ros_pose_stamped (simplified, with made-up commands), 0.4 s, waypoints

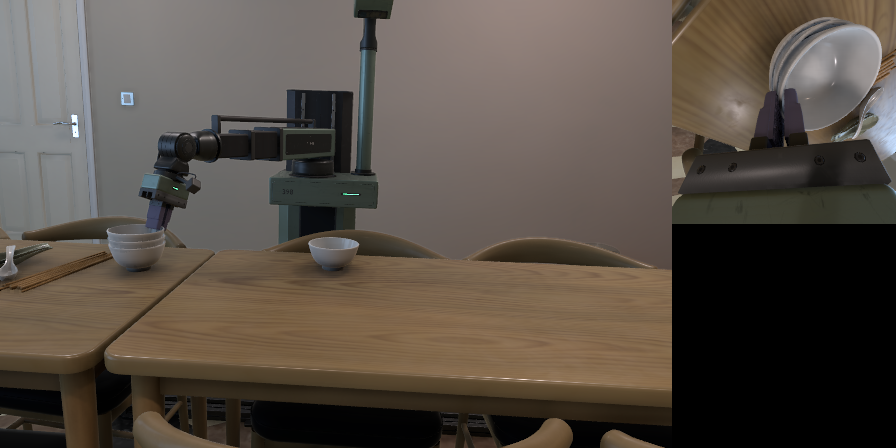R 653 -285 90, 34 -16 -93, 84 -40 37, 6. Camera 1702 176 322, -98 -5 -20, -6 100 3
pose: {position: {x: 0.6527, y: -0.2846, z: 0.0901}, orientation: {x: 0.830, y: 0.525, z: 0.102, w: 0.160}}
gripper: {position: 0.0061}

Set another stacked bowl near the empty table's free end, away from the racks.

pose: {position: {x: 0.6531, y: -0.2846, z: 0.1140}, orientation: {x: 0.830, y: 0.525, z: 0.102, w: 0.160}}
gripper: {position: 0.0000}
